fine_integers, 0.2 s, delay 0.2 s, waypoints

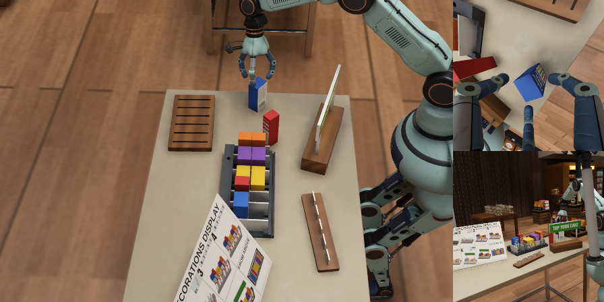R 539 -152 129, -5 29 -95, -13 -95 -29, 74, tips 0 -45 146, 39 23 146, -39 23 147. Base. Camera 494 1274 1389, 7 -65 -75, -100 -8 -2
53868,-15235,12922,-28403,1735,947,7398,0,-4488,14649,3884,2262,14637,-3899,2275,14670,0,0,0

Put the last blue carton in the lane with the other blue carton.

53798,-15252,12534,-28455,1674,930,7430,0,-4504,14650,3907,2283,14639,-3927,2297,14673,2,-1,1
